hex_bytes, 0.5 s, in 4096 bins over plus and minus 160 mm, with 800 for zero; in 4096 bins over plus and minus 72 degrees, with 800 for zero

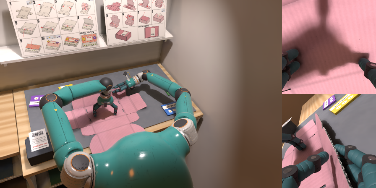R -52 965 1004, -84 37 -38, -15 52 84, 6, tips 0 -9 143, 12 15 147, -12 14 148. L -90 996 843, -1 100 0, 99 1 12, 100, tips 0 59 146, 12 -58 147, -12 -58 147. Base. Camera 1024, 9 69 72, 99 -13 0

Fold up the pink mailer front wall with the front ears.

7926AC8047C1714534D2080078181B80087D80E8008887F580080080080080080034380080E80680080E803800800800800800800
